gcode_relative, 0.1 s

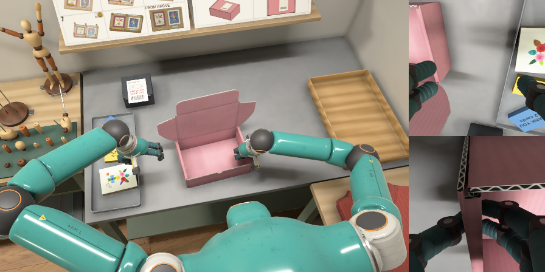R 470 -104 821, 34 3 -94, -7 100 1, 3, tips 0 -12 143, 12 9 144, -12 9 147. L 440 249 970, 16 -20 -97, 3 98 -20, 79, tips 0 49 145, 12 -47 146, -12 -47 147. Base. Camera -94 170 1944, 51 -11 -85, -20 -98 1

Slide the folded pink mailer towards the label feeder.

T1 G91 G1 X2.5 Y-2.4 Z-0.1 A0.0 B0.0 C0.0 S0.5
T1 M100 (thumb) 0.0 -2.8 2.4
T1 M100 (index) 0.0 2.0 1.5
T1 M100 (middle) 0.0 2.0 1.5
T2 G91 G1 X0.3 Y0.5 Z-0.1 A0.3 B0.1 C-0.2 S79.2
